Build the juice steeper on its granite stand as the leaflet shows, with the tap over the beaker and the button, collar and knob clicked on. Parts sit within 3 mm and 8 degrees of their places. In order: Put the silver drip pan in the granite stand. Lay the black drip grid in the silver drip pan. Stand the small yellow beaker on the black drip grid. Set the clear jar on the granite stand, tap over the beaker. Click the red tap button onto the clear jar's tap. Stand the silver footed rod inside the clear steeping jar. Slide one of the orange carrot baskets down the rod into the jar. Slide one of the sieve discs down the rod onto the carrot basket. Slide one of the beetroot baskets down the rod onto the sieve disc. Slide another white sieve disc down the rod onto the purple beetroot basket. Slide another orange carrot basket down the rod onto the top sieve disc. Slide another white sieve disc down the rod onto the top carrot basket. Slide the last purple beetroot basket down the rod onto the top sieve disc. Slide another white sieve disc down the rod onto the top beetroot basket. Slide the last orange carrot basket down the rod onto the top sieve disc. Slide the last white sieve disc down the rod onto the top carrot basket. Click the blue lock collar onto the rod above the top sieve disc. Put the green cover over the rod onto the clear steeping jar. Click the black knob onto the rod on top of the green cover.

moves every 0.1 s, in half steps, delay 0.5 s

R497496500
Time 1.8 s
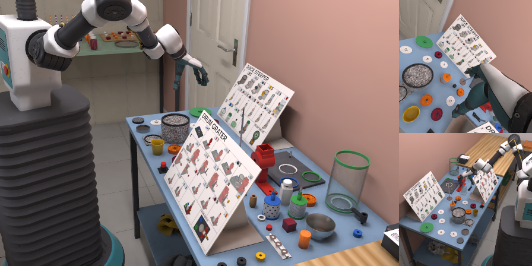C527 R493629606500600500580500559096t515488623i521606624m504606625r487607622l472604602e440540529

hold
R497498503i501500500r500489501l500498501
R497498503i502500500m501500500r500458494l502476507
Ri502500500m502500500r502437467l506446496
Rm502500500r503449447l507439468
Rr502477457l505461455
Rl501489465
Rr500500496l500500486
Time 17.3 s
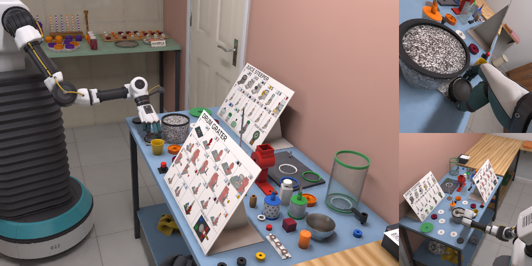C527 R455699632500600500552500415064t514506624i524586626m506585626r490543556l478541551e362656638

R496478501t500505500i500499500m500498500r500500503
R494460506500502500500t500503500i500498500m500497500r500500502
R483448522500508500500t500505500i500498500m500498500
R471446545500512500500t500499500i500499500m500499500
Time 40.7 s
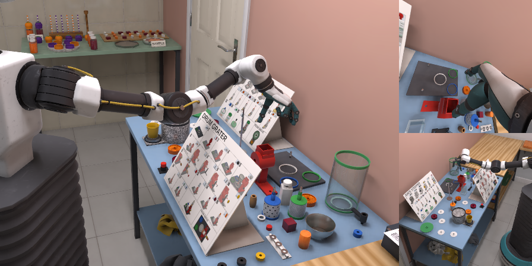C527 R573644562500600500600500501096t515488623i523603625m506606626r490541566l479539560e481617520

B480467519
B480468518
B480469518
B481470517
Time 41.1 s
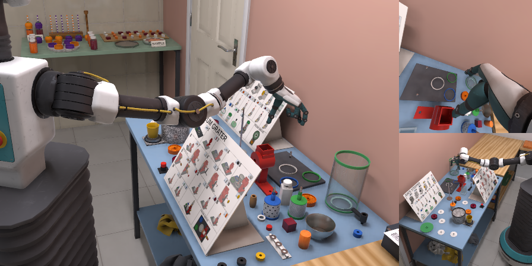C527 R580644562500600500600500507096t515488623i523603625m506606626r490541566l479539560e491617514

B482471516
B482472515
B483473515
B484474515
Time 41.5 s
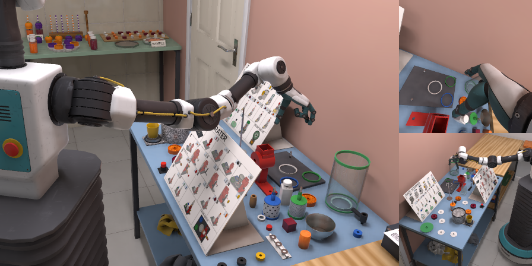C527 R587644562500600500599500513096t515488623i523603625m506606626r490541566l479539560e501617509

B485475514
B485477513
B486478513
B486479512
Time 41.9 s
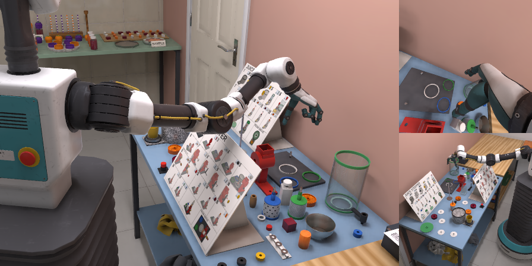C527 R593644561500600500598500517096t515488623i523603625m506606626r490541566l479539560e510617505

B487480511
B488481511
B490483510
B490484509
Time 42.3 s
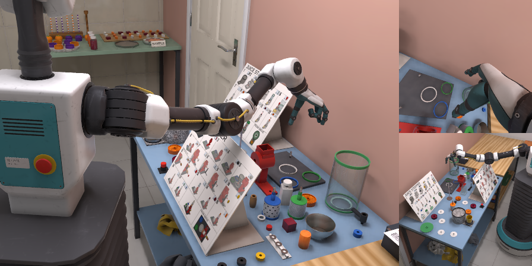C527 R598644562500600500598500521096t515488623i523603625m506606626r490541566l479539560e518617502

B491486508
B491487508
B492488507
B493489506
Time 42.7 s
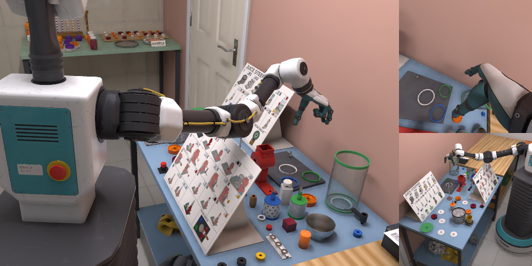C527 R603644562500600500597500525096t515488623i523603625m506606626r490541566l479539560e524617500

B494491505
B495492504
B496493504
B497495503
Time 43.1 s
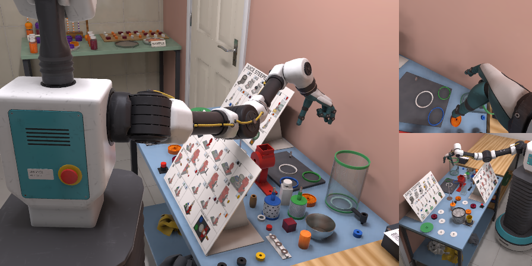C527 R605644563500600500596500527096t515488623i523603625m506606626r490541566l479539560e528617498

B498497502
hold
B499499501
hold
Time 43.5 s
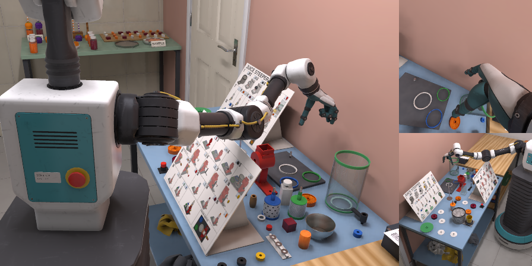C527 R607644563500600500596500528096t515488623i523603625m506606626r490541566l479539560e532617497

hold
R499496493
R506490480500494500500
R516484465500486500500
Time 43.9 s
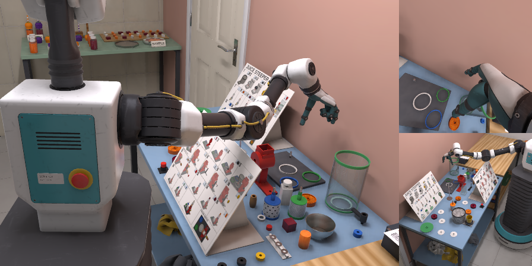C527 R608644563500600500596500529096t515488623i523603625m506606626r490541566l479539560e533617497

R532482447501472499500
R538488438501460499500
R539498437500452500500
R534508443500446500500
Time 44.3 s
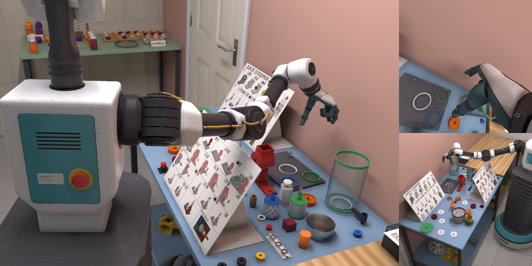C527 R608644563500600500596500529096t515488623i523603625m506606626r490541566l479539560e533617497

R527514444501448501500
R522514440501454501500
R519510442503466500500
R515506449501474499500
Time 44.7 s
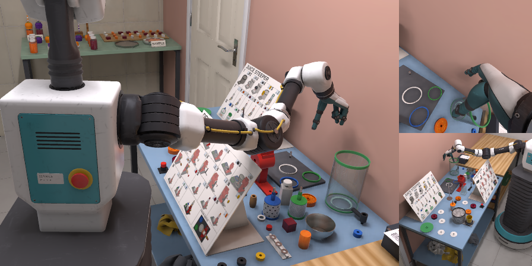C527 R615642553500600500587500549096t515488623i523602625m506606626r490541566l479539560e542619484

R512502455500482500500
R506498466501488501500e516418468
R502496479501492501500e507434482
Re503468494
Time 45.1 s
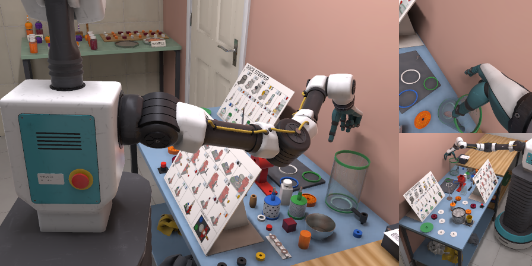C527 R622646541500600499565501576096t515488623i523602625m506606626r490541566l479539560e554614464

R493498493
hold
hold
hold
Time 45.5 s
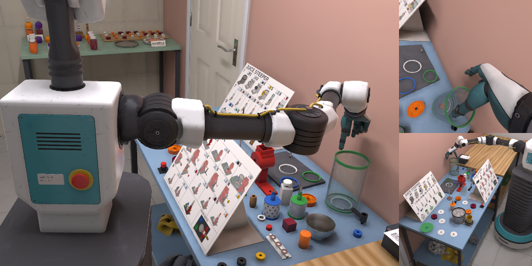C527 R625647534500600500555500583096t515488623i523602625m506606626r490541566l479539560e560598451

hold
Rt500499500i500505499m500501500
Rt500494498i500511496m500504498r500500504
Rt499486493i499517491m499512493r499506524l501499512
Rt499481488i498521486m498517489r496539546l497516538
Rt501482486m498516487r495578537l492557541
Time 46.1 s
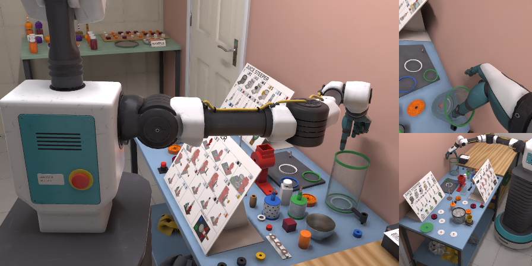C527 R625647533500600500554500584096t515488623i523602625m506606626r490541566l479539560e560593451

Ri499510490m499512490r498581512l488584511
Rt499495494m500508493r502553491l493568487
Rl499529483
Rt500499499r501507496l501508491
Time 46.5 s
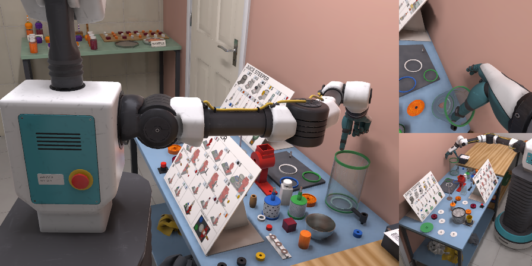C527 R625647533500600500554500584096t514478619i523616619m506614621r490542582l480537567e560593451

R493496496l500506492e500516503
R492496500r500501499l499506492e497536503 B500500499
R490496504l498506492e496550510 B500500497
R489496508500498500500l498506492 B500500495
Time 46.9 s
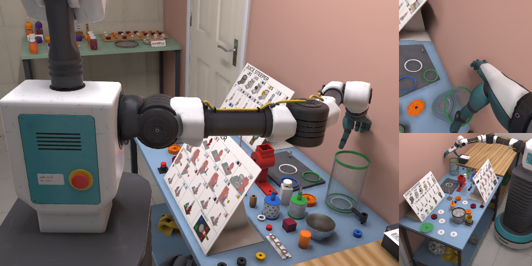C527 R625647533500600500554500584096t514464607i521629607m504629609r487627607l469619591e560593451

R487496512500496500500l498506492 B500500494
R486496517l498507491 B500500492
R484496521499496499500 B500500491
R483494525499496499500l498506491 B500500489
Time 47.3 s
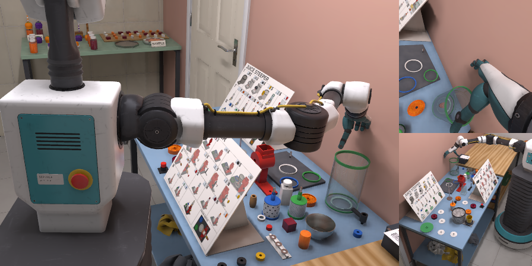C527 R625647533500600500554500584096t515464606i521630607m504630608r487631604l471621588e560596451

R481494529501496499500 B500500488
R482494531501494499500l498506491 B500500488
R481492532 B500500487
R478492535500496500500 B500500486
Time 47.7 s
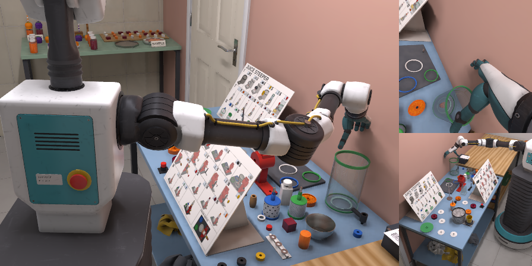C527 R625648533499600500554500584096t515464606i521630607m504630608r487630604l470623586e558605452

R481494535500494500500 B500500486
R481494535500494500500l497506490 B500500486
R481494535500496500500 B500500487
R482494534500496500500 B500500487
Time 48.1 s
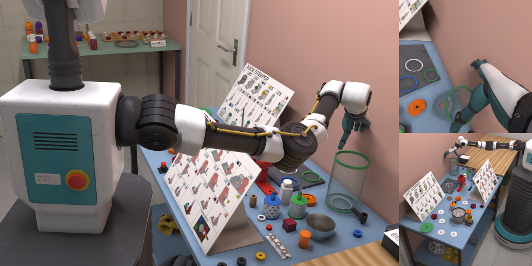C527 R625648533500600500554500584096t515464606i521630607m504630608r487630604l470623586e556612456

R482494534501496499500l497507489 B500500487
R484494529501496499500 B500500488
R487492527500496500500 B500500489
R488492525500496500500 B500500490
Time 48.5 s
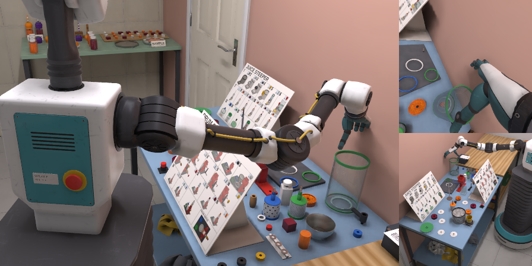C527 R624648533499600500554500584096t515464606i521630607m504630608r487630604l470624585e554616460

R490492521 B500500492
R493492515 B500499493
R496492513500500500500 B500499495
R498492507l497506490 B500500497
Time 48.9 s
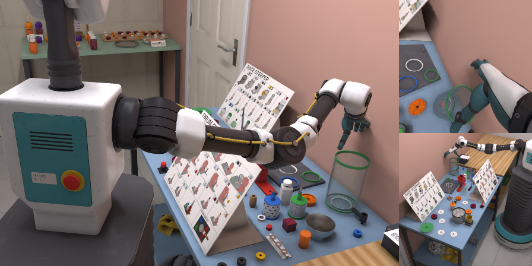C527 R624648533500600500554500584096t515464606i521630607m504630608r487630604l470625583e552617462

R501492501500500500500 B500500498
R503492500
hold
hold
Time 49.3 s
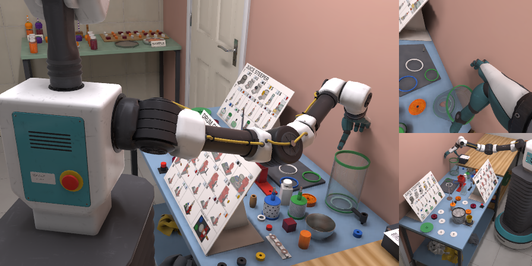C527 R624648533499600500554500584096t515464606i521630607m504630608r487630604l470625583e551617464

R500498497500500500500t500501501i500499501m500499501r500499501l498504493
R503506486t500508508i500488510m500488510r500488510l501493508
R510514473t500509508i500498502m500499501r500495505l501496505
R514524459t500504503i499498501m500499500r500495504l502495506
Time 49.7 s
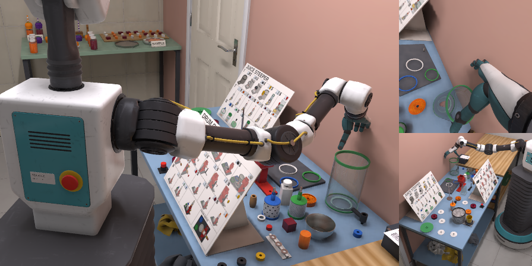C527 R624648533500600500554500584096t515464606i521630607m504630608r487630604l470625584e550617465

R512528455500500500500t500507504i499497501m500499500r500497503l501496504
R506530466t500507503
R499532484
R494532497t500496498i501499502m500497503r500498501l500498502
R496528499t500497498i501499502m500496503
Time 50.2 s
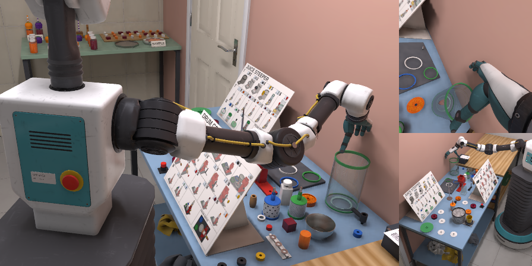C527 R626650531500600500553500584096t515470613i521623613m504624614r487623611l470620589e551618462

R496514499t500497499i500498502m500496503
Rt500501501i500499501m500499501
Rt500503502i500497502m500499501
R496494496t500502501i500499501
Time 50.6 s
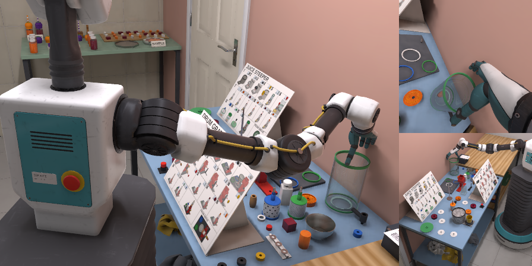C527 R628657525500600500553500585096t515477616i520620614m504623614r487620614l471617593e553619455

Rt500503501i500498500
Rt500499500i500501500
Rt500504502i500496503m500496503r500495503l500495504
Ri500497502
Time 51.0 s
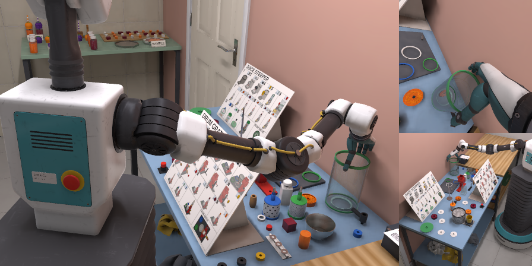C527 R628661525500600500553500585096t515474615i521619616m504619617r487619614l471615594e552621456

Rt500504502i500494504m500496503r500495503l500495504
Ri500495503m500495503r500496503l500495503
Rt500501501i500495503m500495503r500496503l500496503
Rt500501501i500494503m500495503r500496503l500496503
Rt500502502i500495503m500495503r500495503l500496503
Rt500504503i500499501m500495502r500494502l501495503
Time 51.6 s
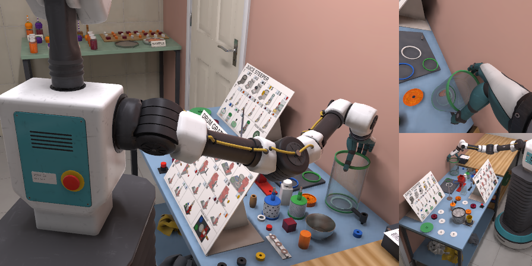C527 R628661525500600500553500585096t515479618i521615619m504616620r487616616l471611597e552621456

Rt500506503i500500499m500495501r500494501
Rt500502500m500495500r500495500l500497502
Rm500495500r500495500l500496502
Rt500513504i500492503m500498501l500498501
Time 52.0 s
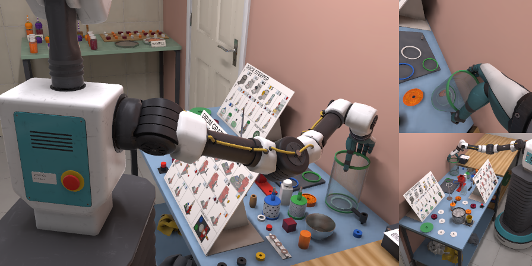C527 R628661525500600500553500585096t515481619i521609622m504610623r487611620l471607601e552621456

Rm500500501
Ri500494502
Ri500496501m500499500
hold
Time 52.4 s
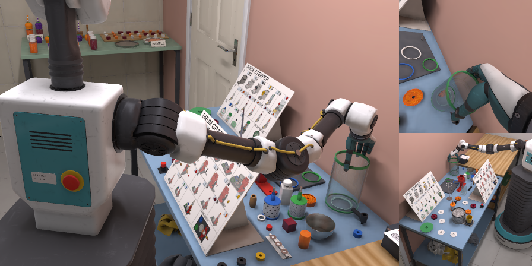C527 R628661525500600500553500585096t515482621i521610622m504605625r488603622l472602604e552621456

Rt501513504i499495502
hold
hold
R494482500
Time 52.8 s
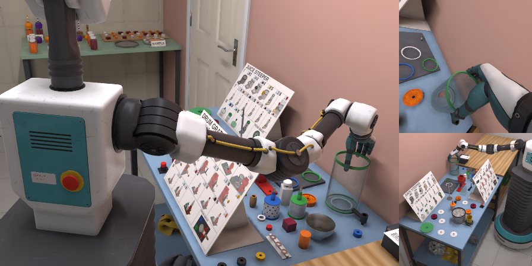C527 R628660525500600500553500584096t514483621i521608623m504604626r488600622l472599605e552621455

R493460501500502500500
R486430505501512499500
R474408511501522499500t500513504i500494502m500496500r500498500
R459398520500532500500
R449396530500540500500t500515504i500492502
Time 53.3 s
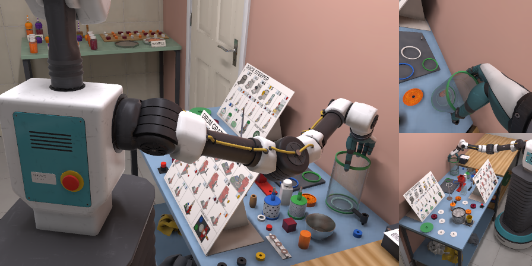C527 R628660524500600500553500585096t514483621i521608623m504605625r487601622l472599605e552621455

R441400540500540500500
R438404543500538500500t500517505i499492503m500494501r500497501
R433406543500534500500
R428410541500530500500t498518504i500491503m500493501r501496501
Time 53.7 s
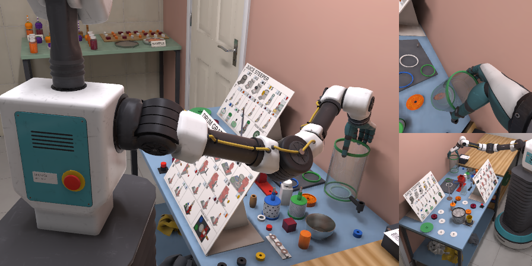C527 R625647527500600500562500578096t515484622i521608623m504605625r487601621l472599605e554619454

R423412541499526501500t498520505i500489504
R419418539499524501500
R416428534499524501500t498522505i499488504m501492501
R419442525499522499500t499524505
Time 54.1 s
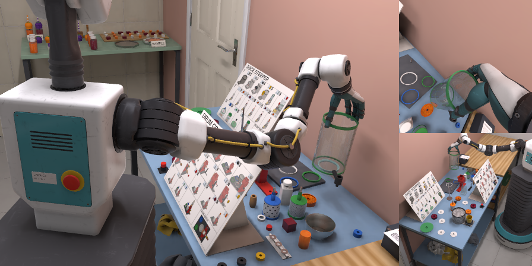C527 R614627535500600500582500558096t516485622i521608623m504605625r487601621l472599605e549619465

R433460514499520499500t499526506
R452474505500516500500
R475486500t500528506i499487504m500492501
hold
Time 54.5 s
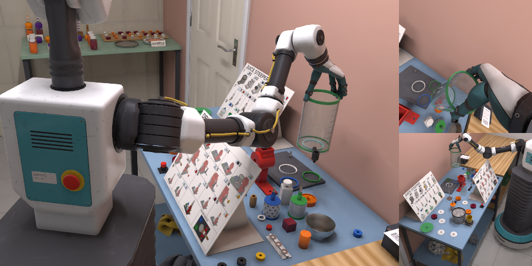C527 R598611543500600501591500541096t515484622i522608624m504605625r487600622l472599605e539615485

Rt500530506i498486504m500491501r500496501
hold
R496492499t500532505i498485504m501490500
R494484497t500533505i499484504e500486500
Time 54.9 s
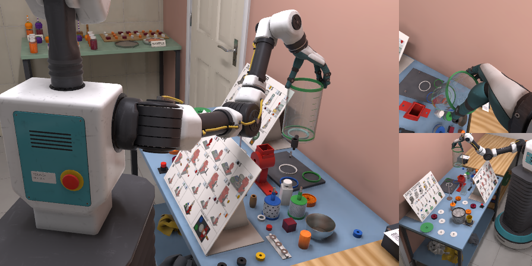C527 R586604546501600501596499528096t514484622i522607624m504605626r487600622l472599605e529613495

R496468496t500534505m501489501e500470497
R497452497t499534505i499482505m501488501r501495501e499452496
R497442497t499535505m501487501e497440497
R497438497t499537504i499481505e497436500
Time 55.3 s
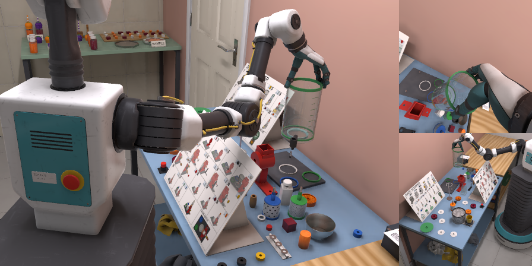C527 R586604546500600500596500528096t514485622i521607624m504605626r487601622l472599605e529613495

R497446497e499444499
R496454499t500540505i498480505e499452499
R497460500t500541504m500487501r501495501e499458496
R499458499e500456497
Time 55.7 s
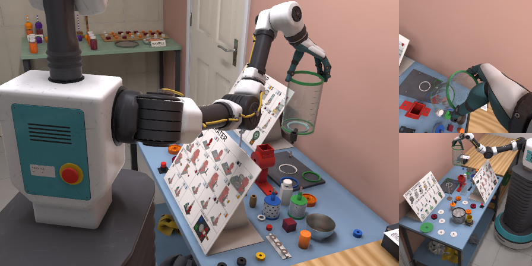C527 R586597546500600500596500528096t515486622i521608623m504605625r487601622l472599605e528607495

R497458497t500544504i498479505m501486501r501494501e500456497
R496468499e502466493
R496482499t500546503i498477505m501485501e502480493
hold
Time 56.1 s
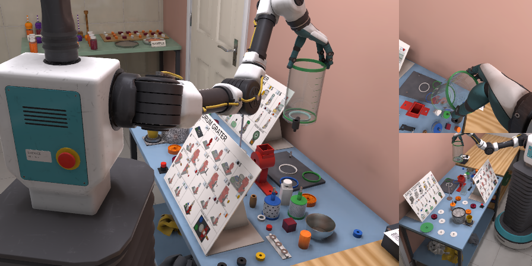C527 R586587546500600500596500528096t514485622i522607624m504605626r487601622l472599605e527596495

hold
hold
hold
hold
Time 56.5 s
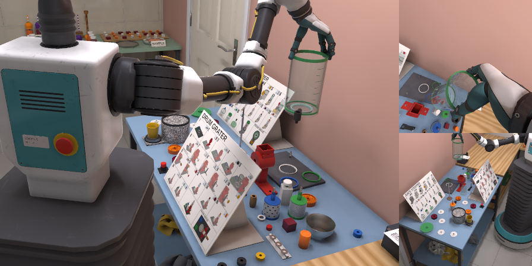C527 R586580546500600500596500528096t514486622i521607624m504605626r487601622l472599605e527588495

B503504499
B507510498
B513517497
Rt499545503i498476505m501483501 B519524496
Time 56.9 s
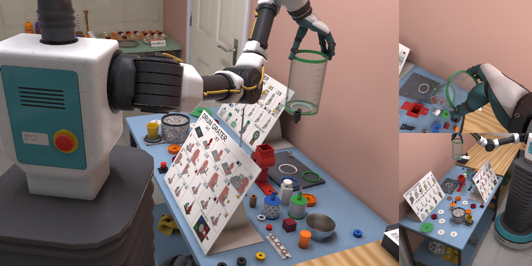C527 R586581547500600500596500528096t515487622i521607624m504605626r487601622l472599605e527588494

B525532495
B529538493
B533543492
B537547492
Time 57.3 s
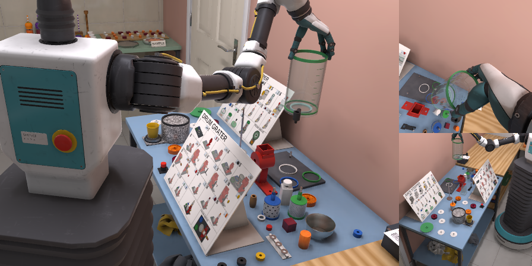C527 R585581547500600500596500528096t515487622i521607624m504605626r487601622l472599605e526588495

B540551491
B542554491
B544557490
B545558490
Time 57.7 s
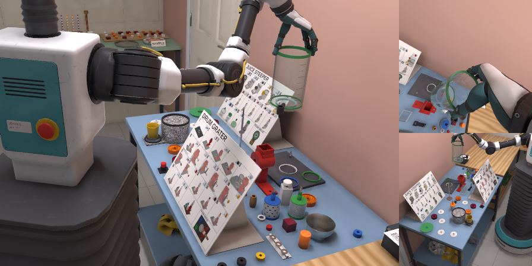C527 R574580558500600500597500526096t515486622i521607624m504605626r487601622l472599605e515588505

B545558489
B544557490
B543555490
B541552491
